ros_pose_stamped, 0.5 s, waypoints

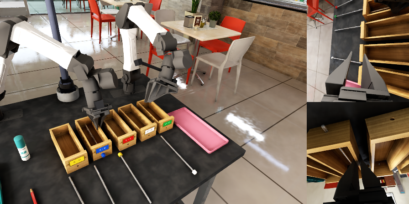R 315 55 857, 46 3 -89, -9 100 -1, 8. L 377 236 979, 47 -51 -72, -83 2 -56, 28. Camera 922 -90 1402, -70 45 -56, 49 87 9
right_pose: {position: {x: 0.3152, y: 0.0553, z: 0.8566}, orientation: {x: -0.045, y: 0.970, z: 0.007, w: 0.237}}
right_gripper: {position: 0.0076}
left_pose: {position: {x: 0.3765, y: 0.2357, z: 0.9787}, orientation: {x: -0.592, y: 0.715, z: -0.372, w: 0.021}}
left_gripper: {position: 0.0285}

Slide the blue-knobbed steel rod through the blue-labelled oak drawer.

right_pose: {position: {x: 0.3162, y: 0.0571, z: 0.8666}, orientation: {x: -0.045, y: 0.971, z: 0.006, w: 0.235}}
right_gripper: {position: 0.0195}
left_pose: {position: {x: 0.3773, y: 0.2350, z: 0.9782}, orientation: {x: -0.592, y: 0.714, z: -0.372, w: 0.021}}
